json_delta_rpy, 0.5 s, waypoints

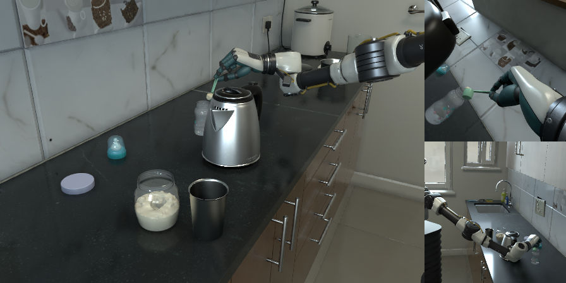R 338 -812 169, 77 -30 -57, 62 11 78, 0, tips 17 41 124, 18 53 125, 7 45 63, -10 43 56, -22 41 51. Camera 685 302 488, -26 -87 -42, -96 28 1

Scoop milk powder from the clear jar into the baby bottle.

{"arm": {"position": {"x": -0.1, "y": 0.0, "z": 0.1}, "thumb": {"thumb_x": 2.3, "thumb_y": 15.1, "thumb_z": -6.0}, "index": {"index_x": 1.1, "index_y": -15.8, "index_z": -7.0}, "middle": {"middle_x": 0.0, "middle_y": -0.4, "middle_z": 0.0}, "ring": {"ring_x": -0.1, "ring_y": 0.3, "ring_z": -0.2}, "little": {"little_x": 0.5, "little_y": -0.3, "little_z": 0.6}}}
